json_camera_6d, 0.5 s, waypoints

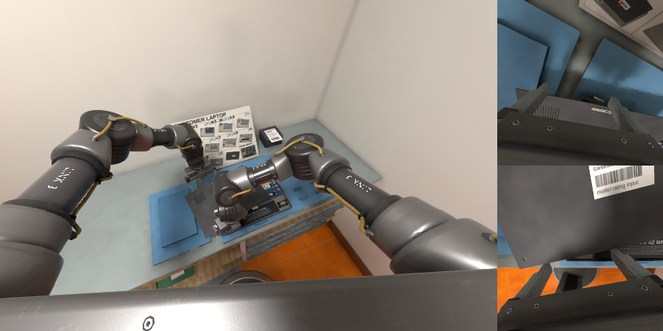R -72 243 684, -7 54 84, 82 -45 36, 110. L -215 85 809, 7 70 71, 82 -45 37, 110. Base. Camera 1591, 0 -62 -78
{"right": {"position": [-0.072, 0.243, 0.684], "rotation": [-0.572, -0.709, 0.413, 0.817, -0.452, 0.358], "gripper": 0.110}, "left": {"position": [-0.215, 0.085, 0.809], "rotation": [-0.574, -0.556, 0.601, 0.816, -0.448, 0.366], "gripper": 0.110}, "base": [0.000, 0.000, 0.000]}

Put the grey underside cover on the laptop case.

{"right": {"position": [-0.075, 0.240, 0.685], "rotation": [-0.576, -0.715, 0.397, 0.814, -0.455, 0.362], "gripper": 0.110}, "left": {"position": [-0.211, 0.088, 0.808], "rotation": [-0.577, -0.539, 0.614, 0.812, -0.458, 0.361], "gripper": 0.110}, "base": [0.000, 0.000, -0.061]}
